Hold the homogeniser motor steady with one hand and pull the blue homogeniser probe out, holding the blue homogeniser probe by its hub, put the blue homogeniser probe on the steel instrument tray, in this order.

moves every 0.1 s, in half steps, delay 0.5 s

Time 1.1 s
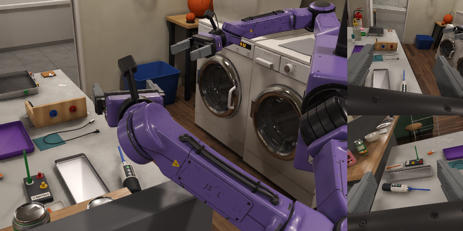C527 R506600556421515441441507581094e631580608 L475577432470506595595504529094e563607352

hold
R495506491499506496500
R488518479495514489500
R477530465493522481500
R471540456489528476500
R469544451488532474500
R470548446488532474500
R470548448488534474500
R472546448488534472500
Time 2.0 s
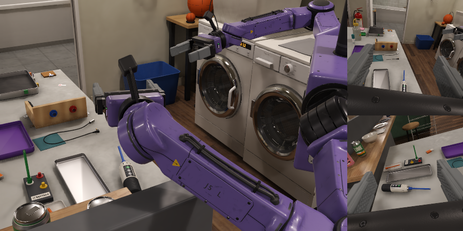C527 R504602553418518446448512584094e628578608 L475577432470506595595504529094e564607352

R472546448488534472500
R472546446488534472500
R472548446488534474500
R472546448488534474497e396456443
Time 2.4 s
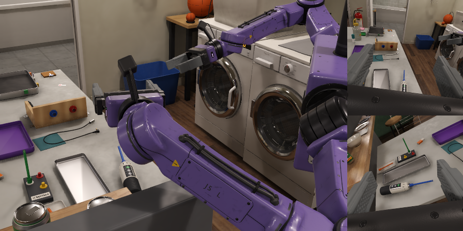C527 R498610544412528461468525591094e616573607 L475577432470507595595504529094e563607352

R472546448488532474500
R473544450488532474497
R474546447488532472500
R476546446488534472497
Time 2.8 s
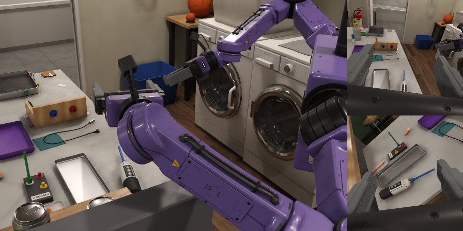C527 R493619534412541477493536593094e598566602 L475577432470507595595504529094e563607352

R476546446488534472500
R476546446488534474497
R476546446488532474500
R476546446488532474497
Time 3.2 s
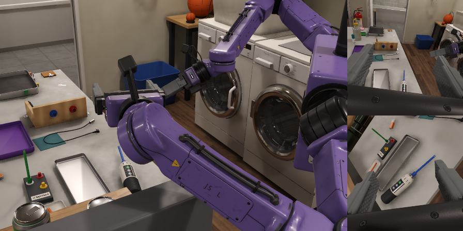C527 R488627525416554491518542589088e581560590 L475577432470507595595504529094e564607352

R478546446488532472500
R478546446488532472496
R480544443488532472500
R478544444488532474497
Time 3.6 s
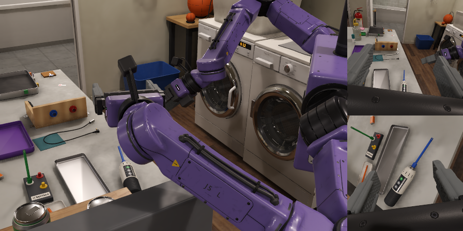C527 R484635516426567503543544579082e567561576 L475577432470507595595504529094e563607352

R480544443488532474500
R480544443488532474497
R480544443488532474500
R479544442488534474497
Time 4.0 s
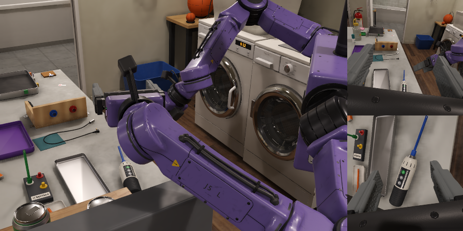C527 R480644506440579511565540565075e557567563 L475577432470507595595504529094e563607352

R480540445489532476500
R481536449490528478500
R488526464491520484500
hold
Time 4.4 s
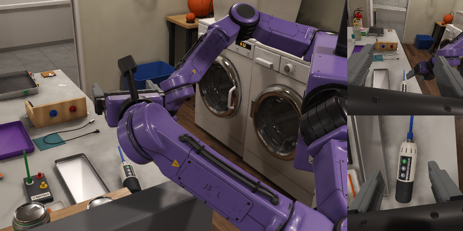C527 R476652496457589516582531548069e550575548 L475577432470507595595504529094e563607352

hold
hold
hold
R499504502
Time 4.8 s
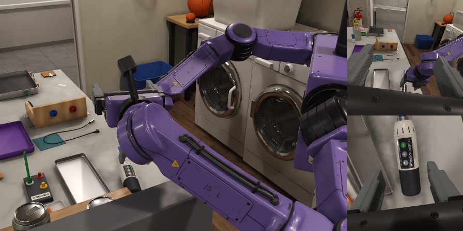C527 R473659486473595516593521530066e547586532 L475578431470506595595504529094e563607352

R493528506
R486554510 L499502504
R484574511499500502500 L486514525494502493500
R486574508 L471528550487502489500
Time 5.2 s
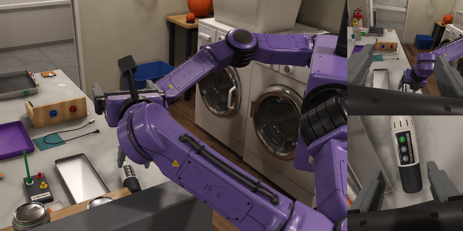C527 R472659486474595516594520529066e547587531 L475577432470506595595504529094e563607352

R491562507 L455542575480504483500
R495544506 L449550590476504480500
R499524502 L445554597475504478500
R501510502500500500460 L445554599473504479500
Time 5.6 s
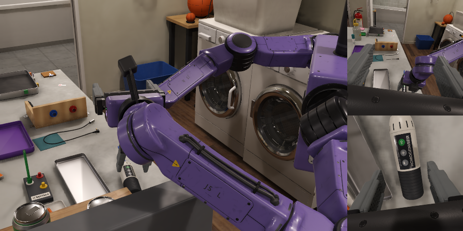C527 R471667487474595516594521529066e547592530 L475578433471507595596504529094e563606352

R500502500500500500460 L445556599475504478500
R500500500500500500460 L447556598475504478489
R500500500500500500490 L451562597473504479500
R500496500500500500490 L457566596472504477487
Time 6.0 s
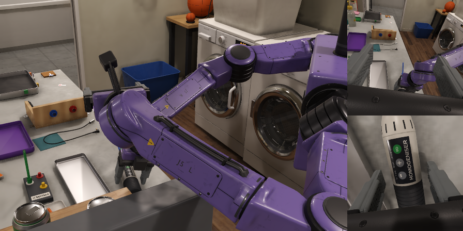C527 R469676488473595515593521528066e548598528 L466586447475523594596496526094e550594355

R500476500500500500490 L472576591472504477500
R500454500501500502500 L489588586472504477489
R502434493501498512500 L508596579472504477500
R508426485502494522500 L520600576472504477490e450490579
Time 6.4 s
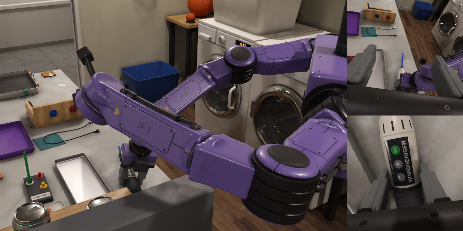C527 R469676488474595515593521528045e548599528 L457597464483541590596487524083e533580366

R510436478503492532500 L525602572472504477500
R512450476502490535500e502440529 L524602570473506479489
R510468478503492532500 L524600568473506479500
R509474481501492527500 L523598566473504479489
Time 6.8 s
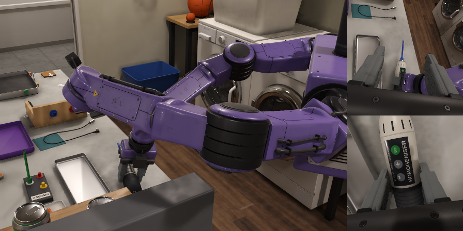C527 R469670488472595515593523529045e547594530 L453612480494557582594476524062e521572381

L522588560476504482500
R503490495 L519570551481502485500
R500496500501500502500 L513544530489502491500
L506518513
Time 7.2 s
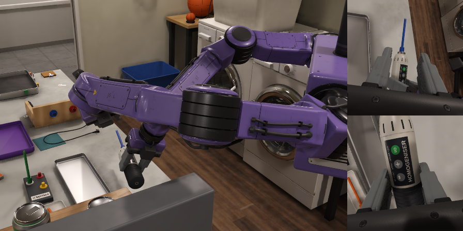C527 R471661484452587515585541534045e548584536 L458630493506570571591467525041e513572397

hold
R503496497
hold
hold
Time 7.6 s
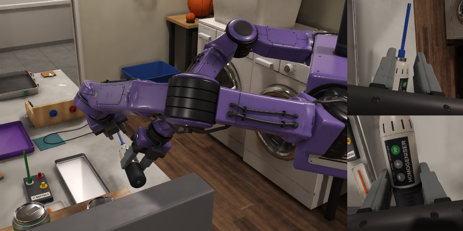C527 R471659482447583514581546536045e548581537 L461643502515577561588461528030e508575411

hold
R501496502
R501496502501500502500
hold
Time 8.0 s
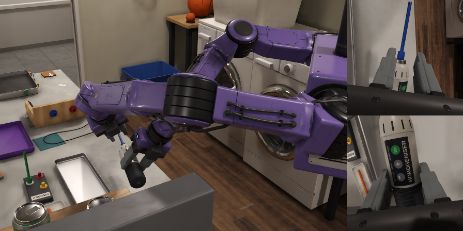C527 R472659482446583514581546536045e548581536 L461644502515578561588461528030e508575412

hold
hold
L504524513
L507544525
L509556533
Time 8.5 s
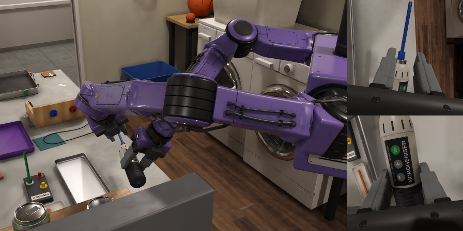C527 R471659482446583514581547536045e548581537 L461644502515578561588461528030e508575412

L509546531
L507532525501500502500
L507522517
L503510510
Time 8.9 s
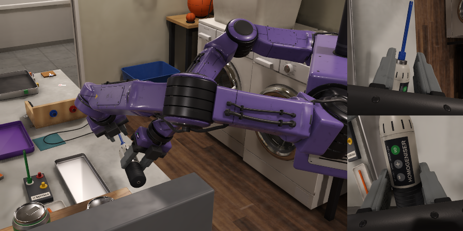C527 R472659482446583514581547536045e548581537 L461647504515578561588461528030e508576414

hold
hold
hold
L502500499498500501470
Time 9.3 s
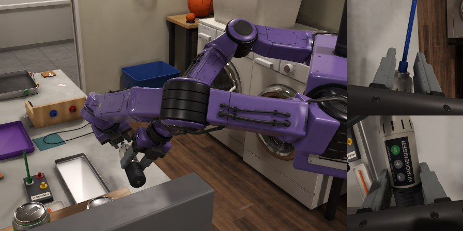C527 R471659482446583514581547536045e548581537 L463654509515578561588461528030e507580418

hold
hold
hold
hold
hold
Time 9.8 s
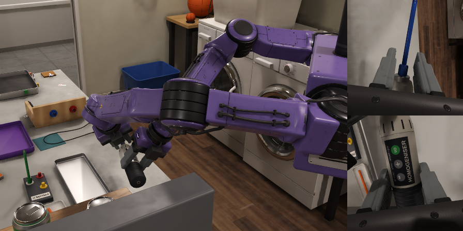C527 R471659482446583514581547536045e548581537 L463655509515578561588461528030e507580419

L499498504
L498498509
L496496514
L495496518
L493496525
L492494529
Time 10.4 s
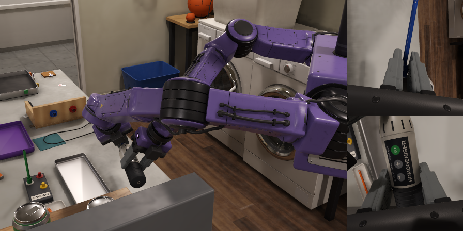C527 R471659482446583514581547536045e548581537 L463655509515578561588462528013e507580419

L490494532
L493496527
L495496518
hold
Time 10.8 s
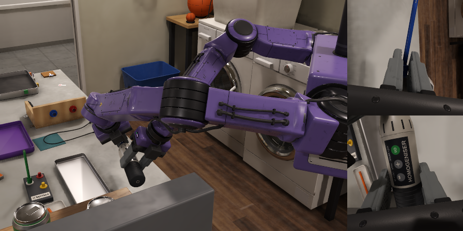C527 R471659483446583515581547536045e548581537 L462655511515579560588462528013e506580422

hold
hold
hold
hold
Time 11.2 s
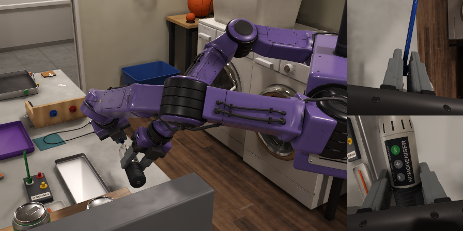C527 R471659482446583514581547536045e548581537 L460654516515578560588462528013e506582426

L478506481494498508500
L457512458484494515500
L431520434475492522500
L422522425468490526500e502490508
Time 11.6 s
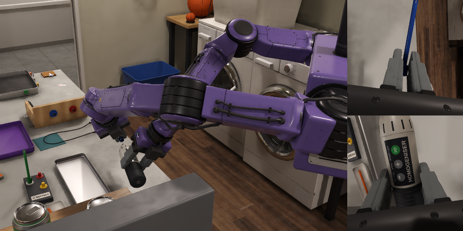C527 R471659482446583514581547536045e548581537 L460654516515578561588462528013e506582427

L417524420467490528500e503490512
L419528419467490528500e502496514
L430550429472492525500
L445570445477494521500
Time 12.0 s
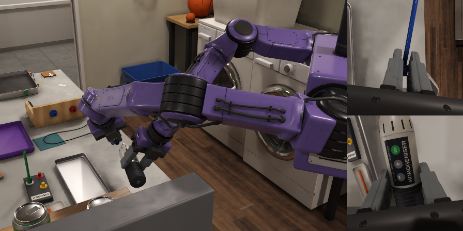C527 R471659482446583514581547536045e548581537 L454656511508583555590470533013e507580427

L468582468
L486574487
L497556497
L500538500
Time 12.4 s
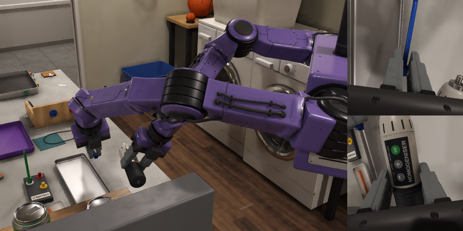C527 R471659482446583514581547536045e548581537 L439661497491592538591492541013e507580429

L502520499
hold
hold
L502498501498500501500
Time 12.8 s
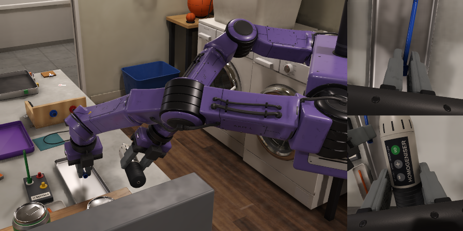C527 R471659482446583514581547536045e548581537 L435675493485594532590499543013e506588433

hold
hold
R500504506499502490500 L500500500500500500510
R496510514498504480500 L500494500
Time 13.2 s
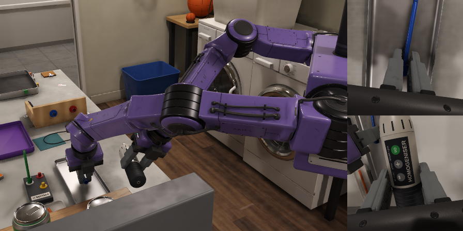C527 R471659482446583514581547536045e548581537 L435678493485593532590500543013e506590433

R492516521497508470500 L500472500
R491522526498510465500 L499440498
R494538523499510467500 L502408493e503438474
R497552518498508471500 L507388490500500500530
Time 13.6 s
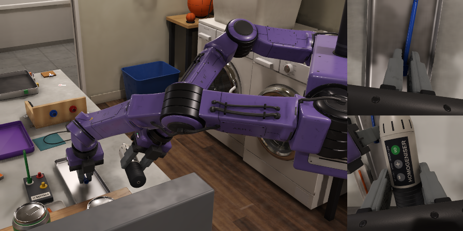C527 R471659483447583514581546536045e548581537 L435677493485594531590500543013e507589434

R499558511 L509376487e516414475
R500554506500502494500 L508372485500500500540e523408487
R501540502 L508378485499500498540e527416492
R501528502 L511392487499500498521e526428497
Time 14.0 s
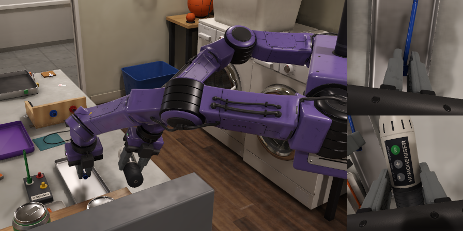C527 R470664487466593515591528530045e547588533 L435669493485594532590500543023e507583432

L508428491e519454501
R499504498500500500500 L503464495
hold
L500500500
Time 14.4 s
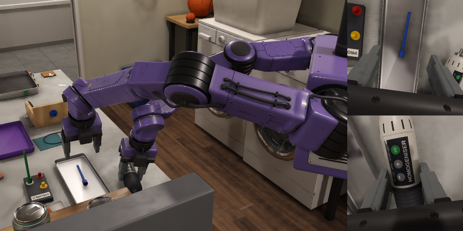C527 R469674488473595516593521528045e548596528 L436647490484593532590500543083e510567428

hold
R502498499
hold
hold
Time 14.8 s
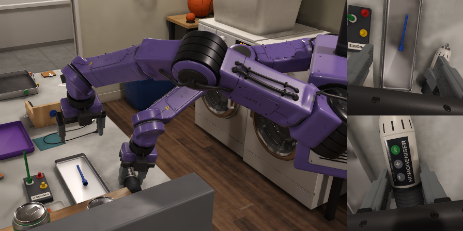C527 R469676488473595516593521528045e548598528 L437638489485594532590500543094e513562428

hold
R501500502500500500525
hold
hold
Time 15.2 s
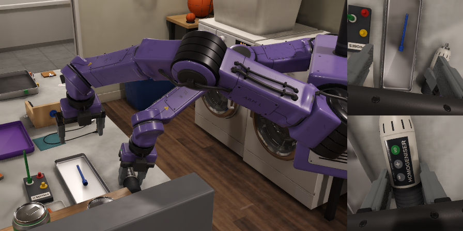C527 R469676488474595516593521528045e548598527 L437638489485594532590500543094e513562428

hold
R502494499
R505470496
R512440497
R526410497
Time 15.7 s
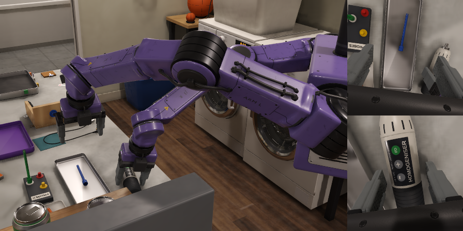C527 R469676488473595516593521528070e548598528 L437638489485594532590500543094e513562428

R542394500500500500524
R553390503
R553400503
R538434503
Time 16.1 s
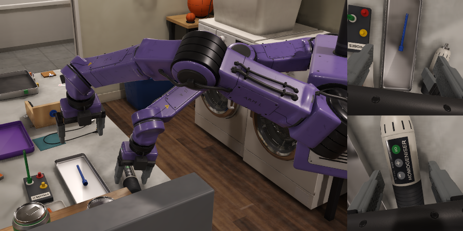C527 R470672488473595516593522528070e547594529 L437638489485594532590500543094e513562428

R519468501
hold
R500500500
hold
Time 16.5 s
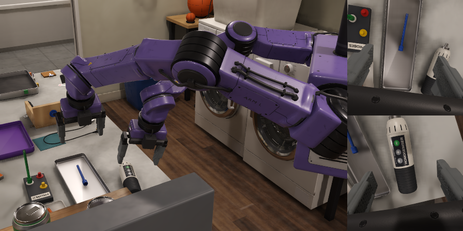C527 R478653488473595515593522528094e548579539 L437638489485594532590500543094e513562428

hold
hold
hold
hold
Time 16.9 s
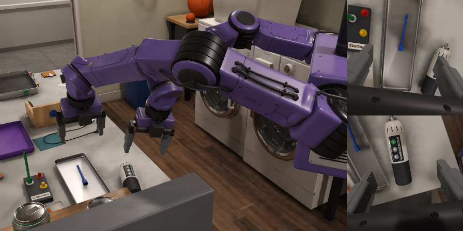C527 R480649488473595516593522528094e549576540 L437638489485594532590500543094e513562428

hold
hold
hold
hold
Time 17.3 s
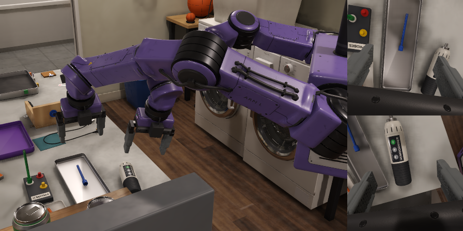C527 R480649488473595516593522528094e549576541 L437638489485594532590500543094e513562428

hold
hold
hold
hold
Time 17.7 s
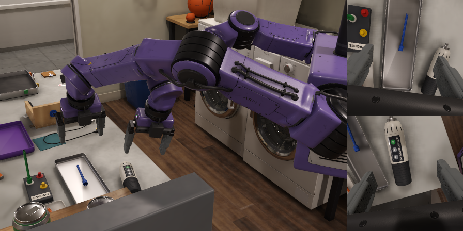C527 R480649488473595516593522528094e549576541 L437638489485594532590500543094e513562428

hold
hold
hold
hold
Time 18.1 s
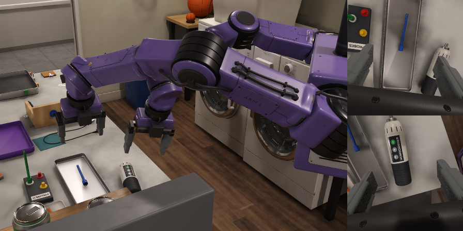C527 R480649488473595516593522528094e549576541 L437638489485594532590500543094e513562428

done
